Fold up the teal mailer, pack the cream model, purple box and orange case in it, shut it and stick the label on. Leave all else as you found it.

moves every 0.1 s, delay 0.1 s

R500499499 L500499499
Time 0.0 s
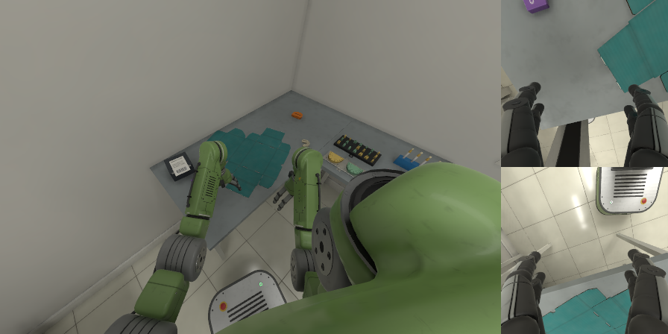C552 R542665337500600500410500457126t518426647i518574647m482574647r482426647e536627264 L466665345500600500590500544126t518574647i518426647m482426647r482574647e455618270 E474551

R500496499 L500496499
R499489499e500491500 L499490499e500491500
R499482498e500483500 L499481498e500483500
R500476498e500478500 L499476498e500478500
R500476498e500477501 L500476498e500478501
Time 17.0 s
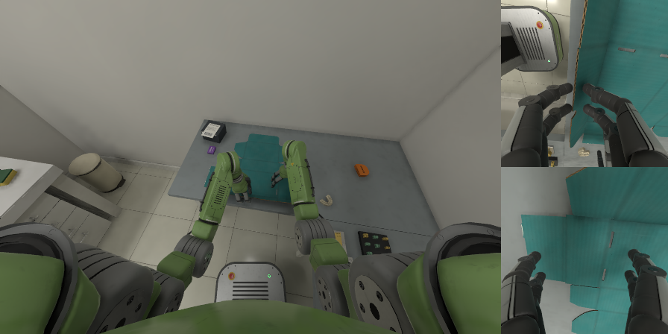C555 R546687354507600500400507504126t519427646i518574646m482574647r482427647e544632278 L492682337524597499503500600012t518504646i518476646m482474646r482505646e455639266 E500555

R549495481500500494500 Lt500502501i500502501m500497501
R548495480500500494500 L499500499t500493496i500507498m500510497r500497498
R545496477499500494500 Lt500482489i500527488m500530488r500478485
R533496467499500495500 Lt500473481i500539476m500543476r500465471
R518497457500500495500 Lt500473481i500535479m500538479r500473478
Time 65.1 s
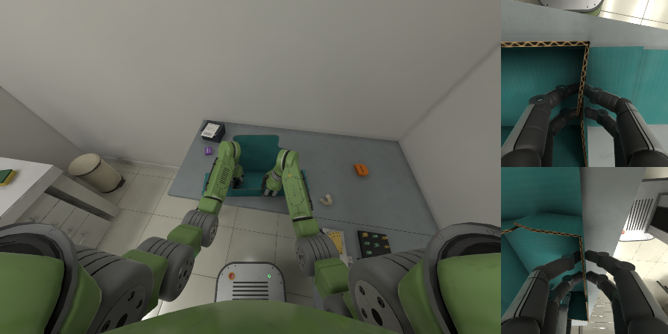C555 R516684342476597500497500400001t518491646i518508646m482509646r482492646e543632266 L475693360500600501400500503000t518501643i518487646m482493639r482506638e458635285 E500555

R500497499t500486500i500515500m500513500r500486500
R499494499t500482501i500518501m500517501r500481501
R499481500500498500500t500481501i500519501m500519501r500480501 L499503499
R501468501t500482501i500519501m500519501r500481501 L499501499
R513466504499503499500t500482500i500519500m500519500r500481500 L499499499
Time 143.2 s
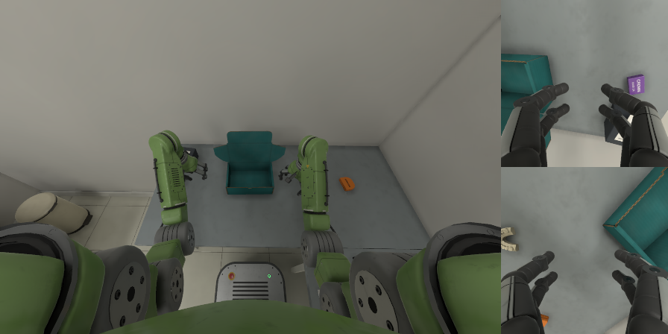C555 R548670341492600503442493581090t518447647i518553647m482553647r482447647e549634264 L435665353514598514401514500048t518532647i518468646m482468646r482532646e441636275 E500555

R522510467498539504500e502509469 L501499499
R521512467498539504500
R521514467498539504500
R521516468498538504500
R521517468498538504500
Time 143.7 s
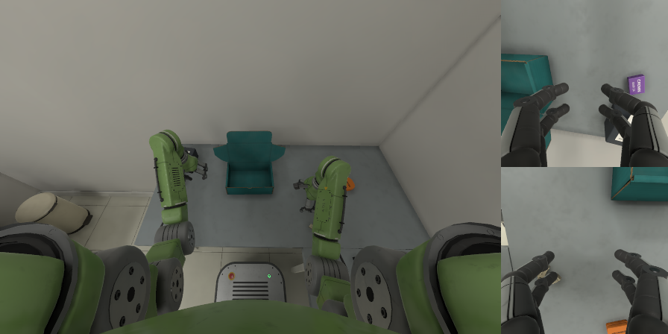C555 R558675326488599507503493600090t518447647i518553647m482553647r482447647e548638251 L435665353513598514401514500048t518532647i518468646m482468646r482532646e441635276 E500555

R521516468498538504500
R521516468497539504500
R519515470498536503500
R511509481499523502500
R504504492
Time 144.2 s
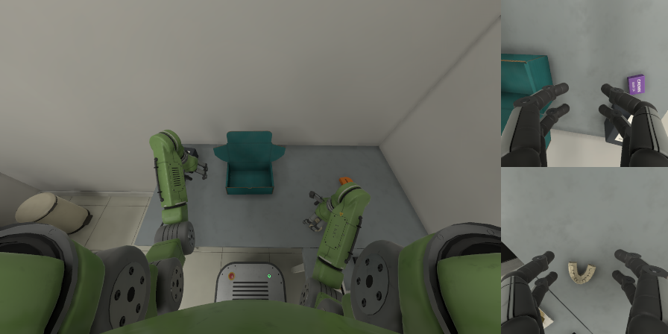C555 R568683310487598512566499575090t518447647i518553647m482553647r482447647e543643236 L435665353513598514401514500048t518532647i518468646m482468646r482532646e441635276 E500555

R501500499
hold
R500501500500500499500t500505500i500497500m500499500r500502500
R500511499500504500500t500510500i500492500m500493500r500508500
R500521498500507500500t500513500i500488500m500489500r500511500
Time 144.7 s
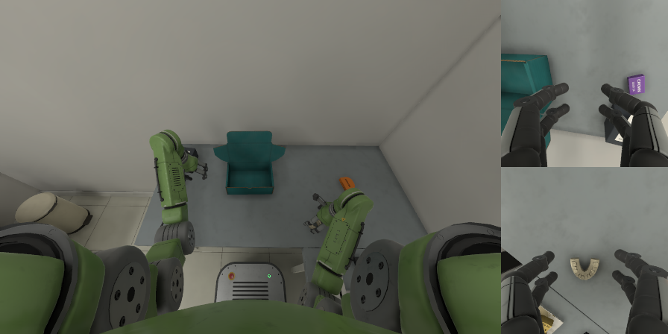C555 R570684308488598513572500569089t518448647i518553647m482553647r482447647e542643235 L435665353513598514401513500048t518532647i518468646m482468646r482532646e441635275 E500555

R500524498t500508500i500488500m500489500r500511500
R500519499t500504500i500488500m500489500r500512500
R500510500t500502500i500488500m500489500r500512500
R500503499t500504500i500488500m500488500r500512500
Rt500509500i500495500m500494500r500505500
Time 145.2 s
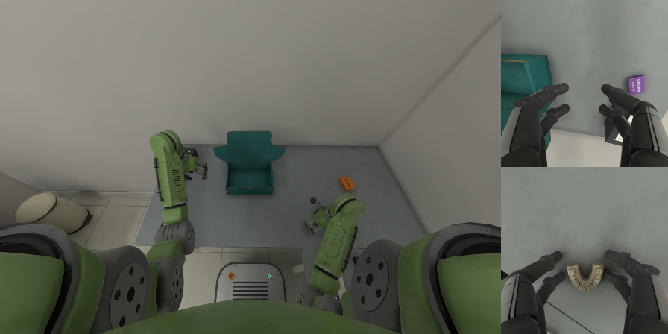C555 R570694308489598513576500565060t518460647i518536647m482538647r482463647e541644233 L435665353513598514401513500048t518532647i518468646m482468646r482532646e441635276 E500555

Rt500511500i500495500m500500499r500500499
Rt500502500i500496499m500494499r500507499
R500498499t500503498i500489497m500486497r500514497
R500489500t500506497i500483495m500478495r500522495
R500477500t500509497i500484495m500478494r500522494
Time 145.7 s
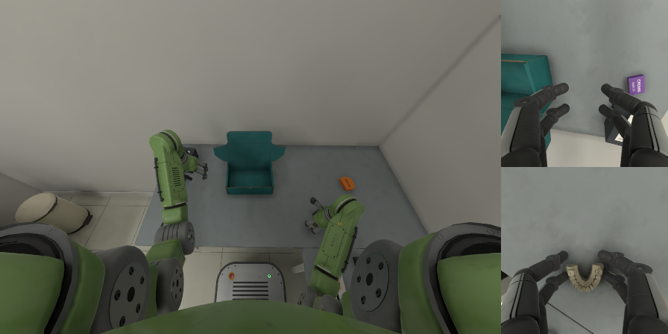C555 R570694308489598513576500565042t518468647i518526646m482535647r482467647e541644233 L435665353513598514401513500048t518532647i518468646m482468646r482532646e441635276 E500555

R500465499i500490497
R500459499t500502500i500497499m500479495
R500457499t500498501i500503501m500482496r500518496
R500459500t500492502i500510503m500490498r500510498
R500473500t500496502i500516505m500494500r500505500e503486506 Le500501500
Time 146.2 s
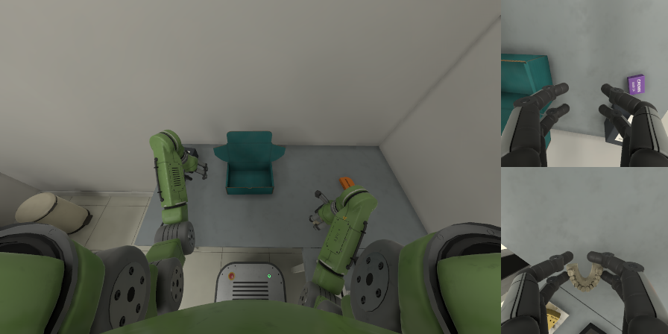C555 R570676308489598514576500565020t518476644i518512642m482534646r482468647e543642236 L435665353513598514401513500048t518532647i518468646m482468646r482532646e441635276 E500555

Rt500498502m500492500r500506500
Rm500491500r500508500
R501500499500501500500m500489499r500509499
Rm500489499r500511499
R500500499m500488498r500512498
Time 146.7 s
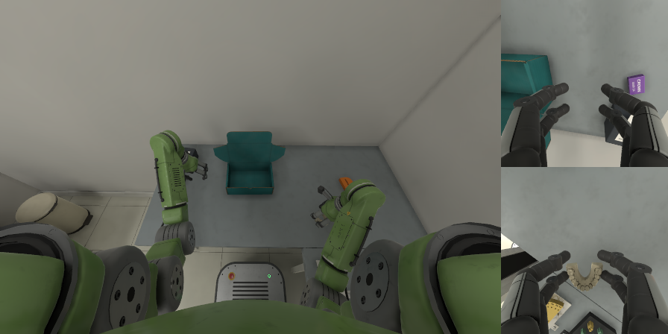C555 R570670308489598513576500565040t518472647i518528647m482533648r482466648e543639237 L435666353513598514401514500048t518532647i518468646m482468646r482532646e441636276 E500555

Rm500498500r500503500
Rm500503500r500497500
Rm500505500
Rm500504500
hold
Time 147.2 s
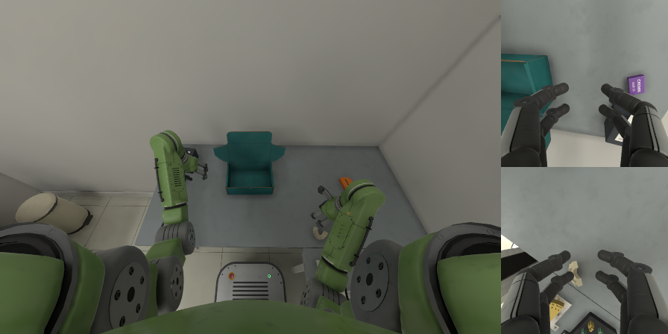C555 R570670308489598514577500564040t518472647i518528647m482527646r482473647e543639237 L435666353513598514401514500048t518532647i518468646m482468646r482532646e441636276 E500555

R501501498500492499500t500496500i500505500m500505500r500495500
R502505498502476496500t500490500i500510500m500510500r500489500e499494497 Le500501500
R503509498503464494500t500485500i500515500m500515500r500485500e498493496 Le500502501
R503509498504460494500t500483500i500518500m500518500r500482500
R503509498504459494500t500484500i500517500m500517500r500483500
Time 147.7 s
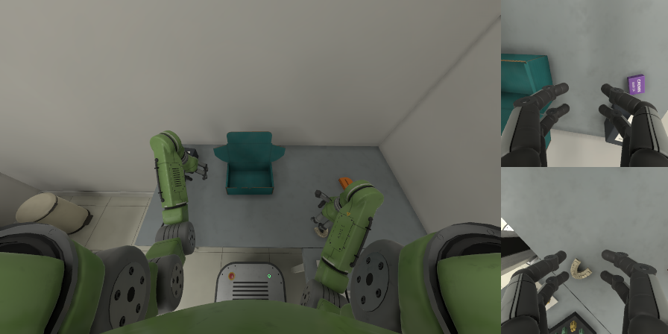C555 R570673308490599512548494588062t518460647i518539647m482539646r482461647e543637236 L435666353513598514401513500048t518532647i518468646m482468646r482532646e441637276 E500555

R503509498504459494500 L500499499
R503510498504458494500
R503509499504459493500
R503509498504459493500
R503509498504459493500
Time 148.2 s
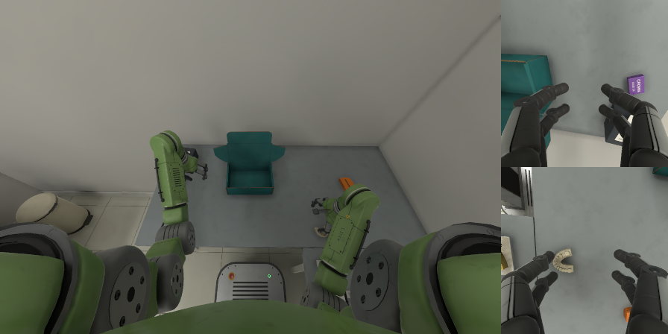C555 R572678307492599512482486597089t518447647i518553647m482552646r482447647e542636234 L435666353513598514401513500048t518532647i518468646m482468646r482532646e441637276 E500555

R503509498504459494500
R503509498504459494500
R503509498504459493500
R503510498504459493500
R503508498503466495500
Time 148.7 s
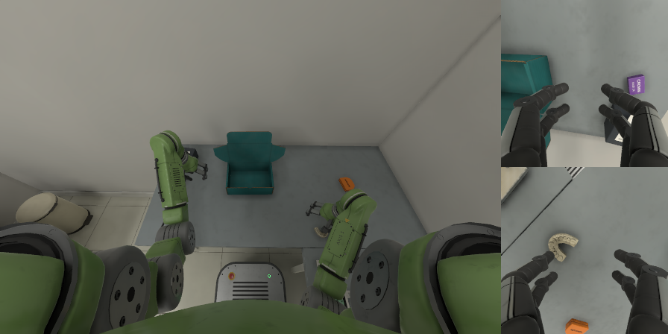C555 R574683307494599514415487551089t518447647i518553647m482553646r482447647e540636232 L435666353513598514401513500048t518532647i518468646m482468646r482532646e441637276 E500555

R502504498501482497500
R501500499
hold
hold
R503503493498491499500
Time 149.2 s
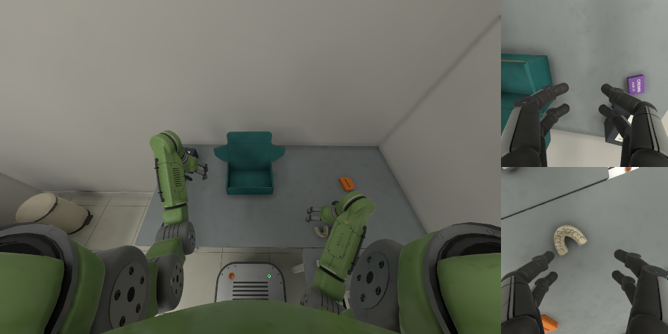C555 R574685307494599514405490529089t518447647i518553647m482553646r482447647e540636232 L435666353513598514401513500048t518532647i518468646m482468646r482532646e441637276 E500555

R506507488496481497500e500503501
R507509485495477496500
R507508485494477495500e500502500 Le500497499
R508508485494477495500
R507510486494478496500
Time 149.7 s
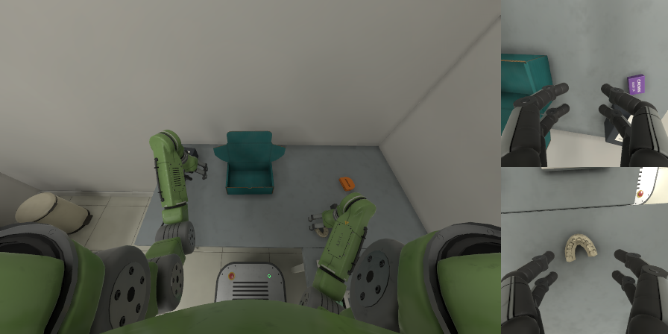C555 R578689300497600505400497496089t518447647i518553647m482553646r482447647e540636232 L435666353513598514401514500048t518532647i518468646m482468646r482532646e441636276 E500555

R504515489496486497500
R502518495
R500513499500499500500
R500504499500500500500
hold
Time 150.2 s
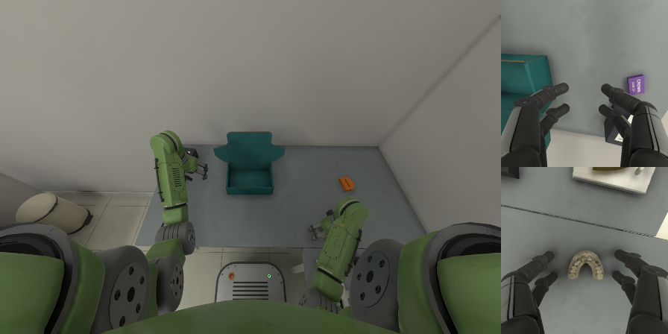C555 R579696297500600500402500479089t518447647i518553647m482553646r482447647e539637231 L435666353513598514401514500048t518532647i518468646m482468646r482532646e441636276 E500555

hold
Rt500504500i500497500m500497500r500502500
Rt500510500i500492500m500491500r500508500
R500500500t500513500i500488500m500488500r500512500
Rt500509500i500488500m500488500r500512500
Rt500505500i500488500m500488500r500512500
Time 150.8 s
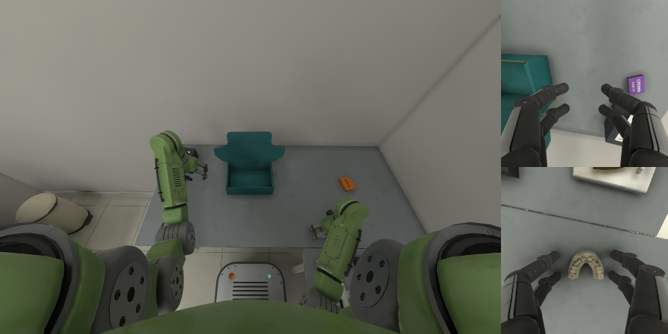C555 R579696297500600500402500479070t518458647i518544647m482544646r482456647e539637231 L435666353513598514401513500048t518532647i518468646m482468646r482532646e441636276 E500555

Rt500503500i500488500m500488500r500512500
Rt500504500i500488500m500489500r500512500
Rt500509500i500495500m500501500r500499500
Rt500511500i500495500m500501500
Rt500502499i500496499m500493499r500507499
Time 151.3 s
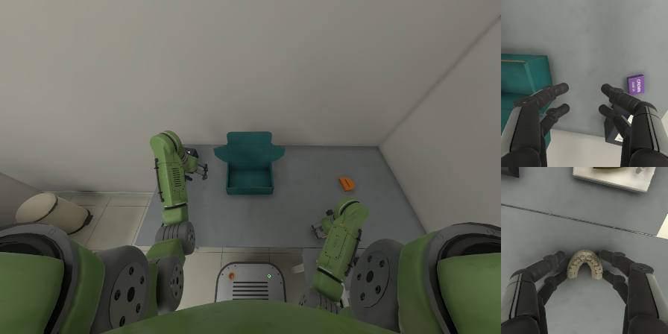C555 R579696297500600500402500479048t518466647i518530647m482537647r482462647e539637231 L435666353513598514401513500048t518532647i518468646m482468646r482532646e441636276 E500555

Rt500503498i500489497m500485497r500515497
Rt500507497i500483495m500478495r500523495
Ri500484495m500477495r500523495
Rt500505499i500491497m500480496r500520496
Rt500496501i500501500m500489498r500513498
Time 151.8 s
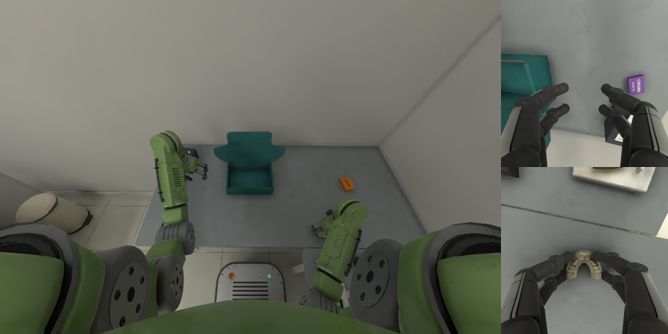C555 R579695297500600500402500479027t518476644i518519644m482533646r482464647e539637231 L435666353513598514401514500048t518532647i518468646m482468646r482532646e441636276 E500555

Rt500492502i500504501m500493499r500510499
hold
hold
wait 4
R500498500
R500489503
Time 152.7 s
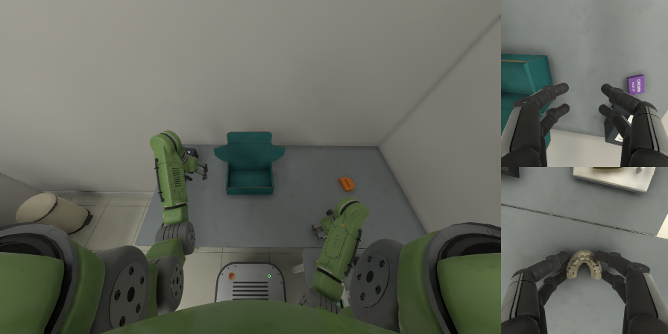C555 R579695297500600500402500479038t518469646i518522645m482534647r482463647e539637231 L435666353513598514401514500048t518532647i518468646m482468646r482532646e441636276 E500555

R500478508
R500469515t500505499i500496499m500489498r500511498
R500465521t500507499i500494499m500491498r500509498
R500463523t500501501i500505502m500501501r500499501
R500463524t500500501i500505502m500502501r500499501
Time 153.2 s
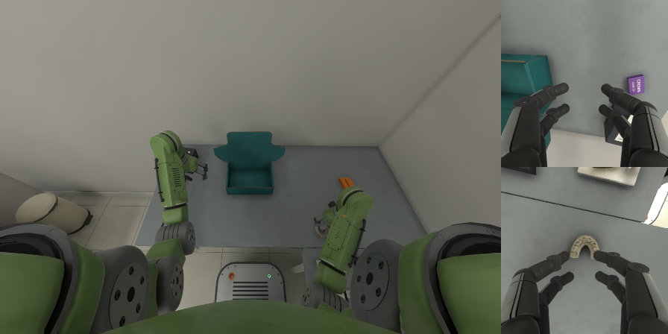C555 R579684303500600500402500479031t518472645i518520644m482523645r482476645e543635237 L435666353513598514401513500048t518532647i518468646m482468646r482532646e441636276 E500555

R500464524i500508502m500506502r500495502
R500466522m500503501
R500478513
R500491504
Re500496500 Le500501501
